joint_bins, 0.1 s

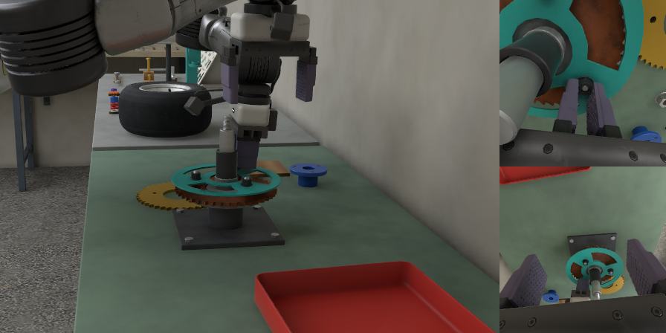R joints 81 58 -67 104 89 -106 -58, 505 -335 272, 0 0 -100, -97 -23 0, 94. L joints 82 3 -95 81 87 -84 -94, 491 -90 112, -7 -1 -100, -12 99 0, 14. Torso joints 372. Base. Camera 419 -1238 418, 7 96 -27, 100 -6 3

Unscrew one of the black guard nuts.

128 128 128 128 128 128 128 255 127 130 130 131 126 129 162 19 128 128 128 128
